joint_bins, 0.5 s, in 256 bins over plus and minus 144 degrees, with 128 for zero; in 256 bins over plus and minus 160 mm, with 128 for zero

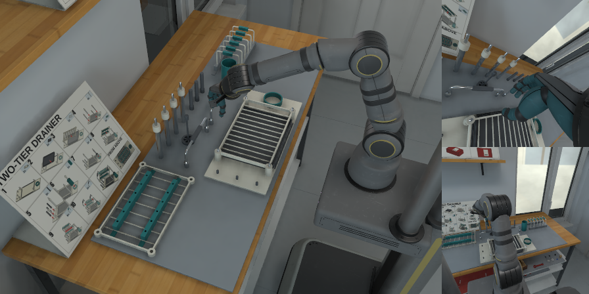R joints -2 15 10 102 -44 48 80, 532 16 207, 1 1 -100, 74 -67 0, 33, tips 13 17 104, 20 63 106, 5 63 105. Torso joints 576. Base. Camera 156 947 1141, 25 -63 -74, -93 -37 0

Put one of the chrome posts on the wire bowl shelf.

131 141 133 108 133 126 105 112 128 128 128 128 128 127 128 128 128 128 128 128 128
